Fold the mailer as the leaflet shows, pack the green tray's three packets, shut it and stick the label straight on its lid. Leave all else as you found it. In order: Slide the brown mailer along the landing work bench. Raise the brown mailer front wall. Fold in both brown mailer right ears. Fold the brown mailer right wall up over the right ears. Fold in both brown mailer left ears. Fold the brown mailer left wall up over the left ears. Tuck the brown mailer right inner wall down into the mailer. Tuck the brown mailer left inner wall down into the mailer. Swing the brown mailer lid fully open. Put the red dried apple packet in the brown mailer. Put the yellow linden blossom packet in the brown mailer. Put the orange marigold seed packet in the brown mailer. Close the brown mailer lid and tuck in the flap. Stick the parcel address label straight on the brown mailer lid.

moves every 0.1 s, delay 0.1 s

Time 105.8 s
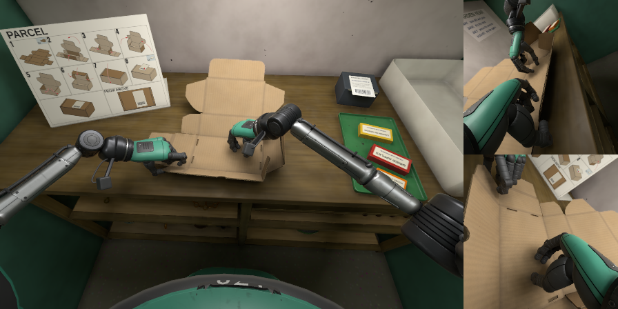C555 R507628347500600500426500567024t515527625i524566625m506566625r490540566l479539560e583580271 L456629330524597508408526471025t517481606i516426608m506456574r490460566l478461560e389575247 E503550

L513491513498506504500
L511487520498509507500
Rt502503500 L514486521498510508500
Ri500501500m500501500 L520488517498510508500t500499500
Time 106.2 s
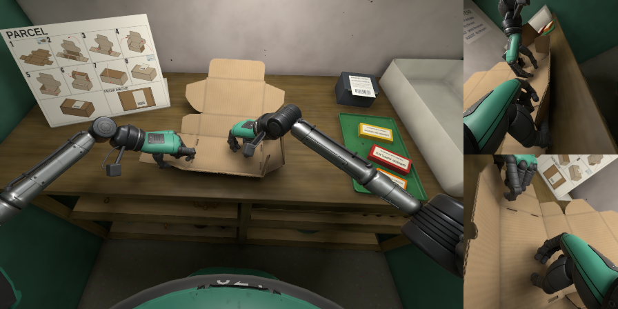C555 R507628347500600500426500567024t515526624i524566625m506566625r490540566l479539560e583580271 L460627334520598505405520478025t517481606i516426608m506456574r490460566l478461560e392576255 E503550

L523490514499510508500
L525493510499509507500
L527497506499508506500
L528501501500507505500
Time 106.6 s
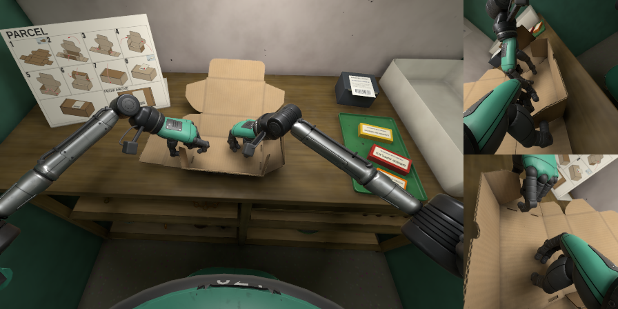C555 R507628346500600500426500567024t515527624i524566625m506566625r490540566l479539560e583580271 L469623339510600501401510491025t517481607i516426608m506456574r490460566l478461560e400577267 E503550

Rt502504500 L527504496500507505500
L523506493500507505500
L517506493500506504500t500499499
L510505495
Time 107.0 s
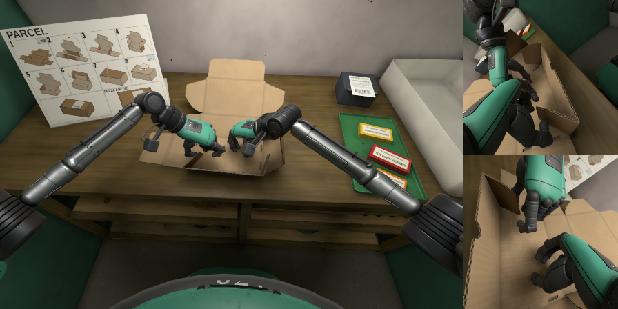C555 R507628346500600500426500567024t515527624i524566625m506566625r490540566l479539560e583580271 L480624337501600500400501503025t517481607i516426608m506456574r490460566l478461560e406578273 E503550

L505503498500501501500
hold
Rt502503500
Rt502503501 Lt501500500
L497500503499499499500
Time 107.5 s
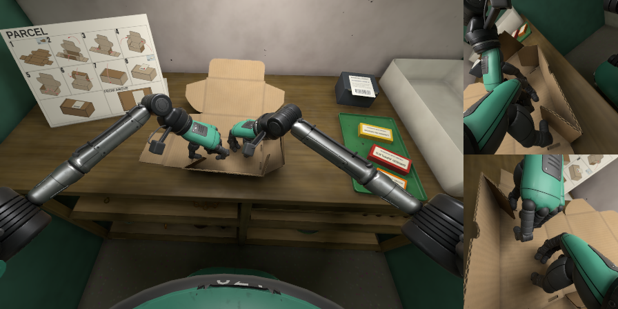C555 R507628346500600500426500567024t515527624i524566625m506566625r490540566l479539560e583580271 L482625336500600501400500505024t517480606i516426608m506456574r490460566l478461560e408578274 E503550

L493499507499498498500
L486497510500496497500
L480496511500494496500
Rt502503499 L476497509500493495500
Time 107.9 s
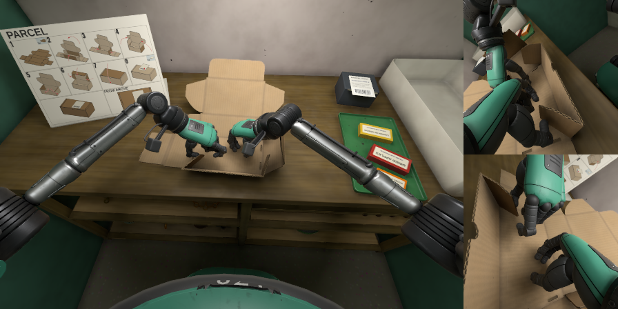C555 R507628347500600500426500567024t515527625i524566625m506566625r490540566l479539560e583579271 L479624338502600500400502502024t517480606i516426608m506456574r490460566l478461560e407578274 E503550

L474498506500493495500
L476499514503494494500t499500501
L482498531509497492500
L487497544515501491500t499500500
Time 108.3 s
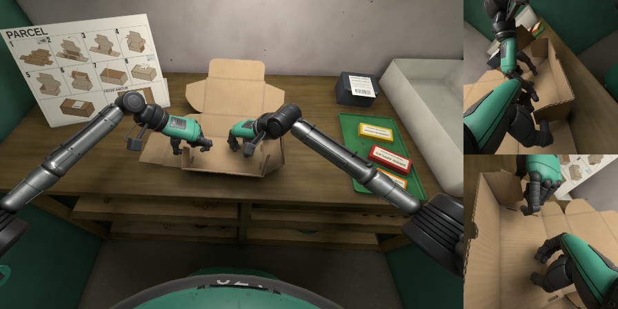C555 R507628347501600500426500567024t515527624i524566625m506566625r490540566l479539560e583579271 L470623341510600502401510492024t517480606i516426608m506456574r490460566l478461560e402577269 E503550

L488498547519504489500
L484500543522505487500
L479502538522505486500
L478505535521504487500
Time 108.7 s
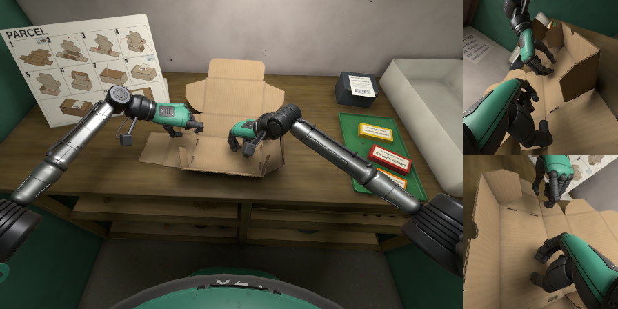C555 R507628346500600500426500567024t515527624i524566625m506566625r490540566l479539560e583579271 L465621360526593525404527501024t516480606i516426608m506456574r490460566l478461560e406578272 E503550

L481510534518504489500
L488515529513503493500
L496519523
L505517514
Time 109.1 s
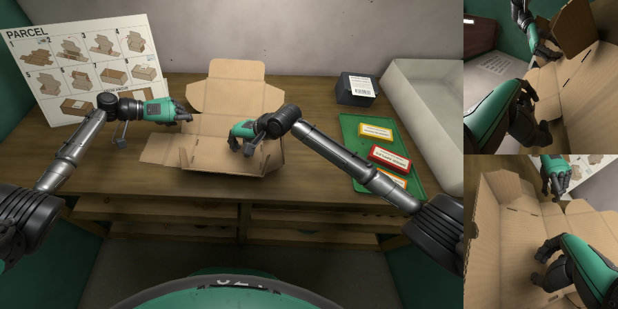C555 R507628347501600500426500567024t515527624i524566625m506566625r490540566l479539560e584580271 L458623372541580544409540513024t516480606i516426608m506456574r490460566l478461560e414579279 E503550

L513509506500500500500
L516502499500499502500
L515499493500498505500
L512497487501495509500
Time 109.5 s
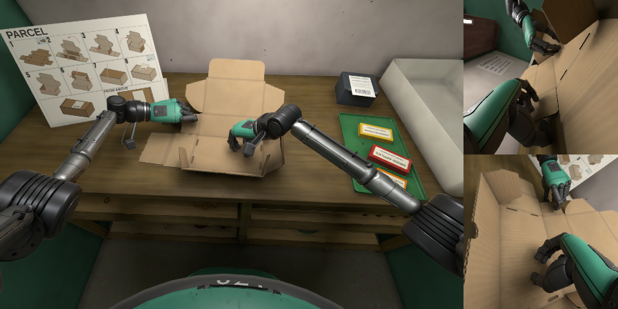C555 R507628346500600500426500567024t515527624i524566625m506566625r490540566l479539560e583579271 L462628377542578546410540515025t516481606i516426608m506456574r490460566l478461560e419578282 E503550

L509493482502492512500e471509468
L508490480502492513500
L509490483501493512500
Rt501503499 L508493490501495508500
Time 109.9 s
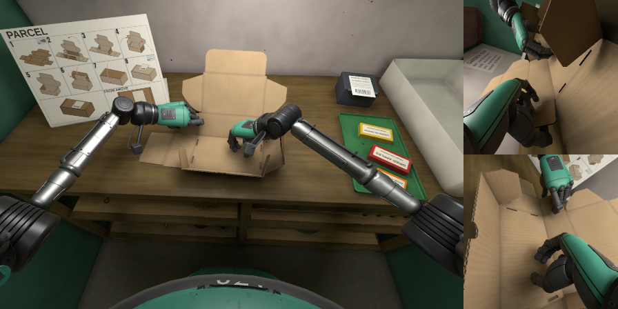C555 R507628346500600500426500567024t515527624i524566625m506566625r490540566l479539560e583579271 L465626371527582550404527508025t516481606i516426608m506456574r490460566l478461560e409581271 E503550

hold
Rt501503500 L501500500
hold
Rt501504500i500499500m500498500r500500499
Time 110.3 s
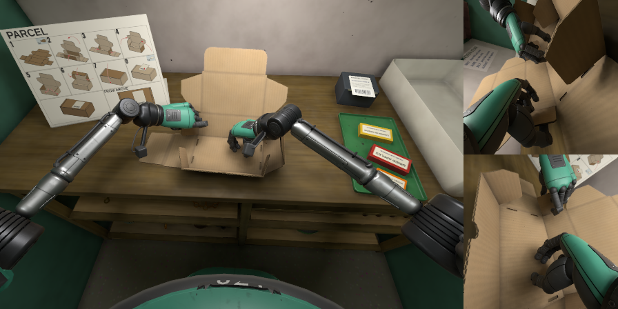C555 R507628347500600500426500567024t515527624i524566625m506566625r490540566l479539560e583580271 L467623367516583553402518503025t516481606i516426608m506456574r490460566l478461560e406581268 E503550

Rt501509498i499495499m500495499r500500497l500500498 L501500499503500500500
Rt500501500i500500501m500501500r500499500l501500500 L502498495508499500500
Ri500501500m500502500r500500501 L506496491512496499500
Rt500500501l500500501 L512494488512490496500t501500500
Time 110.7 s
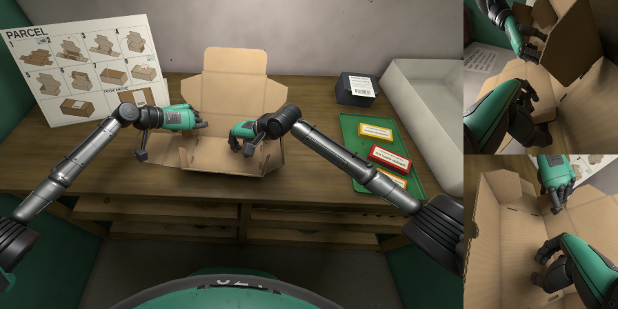C555 R507628346500600500426500567021t515527624i523563625m506565625r490540565l479539559e583580271 L468623366516579559402518503025t516481606i516426608m506456574r490460566l478461560e405582266 E503550

Ri501503500 L518493489509485493500
Ri500502500 L524493493503482491500
Rt501501500i500501500 L527496499497481491500
L528500504492481491500
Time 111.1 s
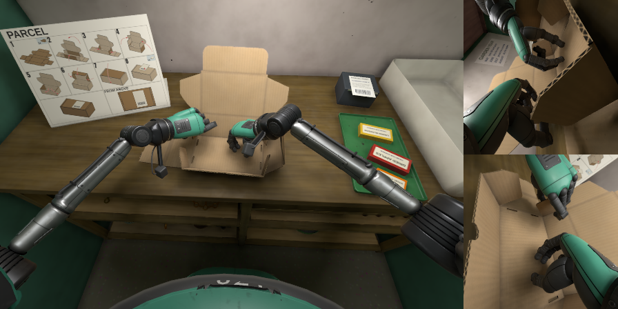C555 R507628347500600500426500567025t514527625i524566625m506566625r490540566l478539559e584580271 L474620363511572569404526488025t517481607i516426608m506456574r490460566l478461560e405586256 E503550

L524504507491483492500
L518506508491486494500t500499500
L510505507494490497500
Rt501501500 L505503504497495499500
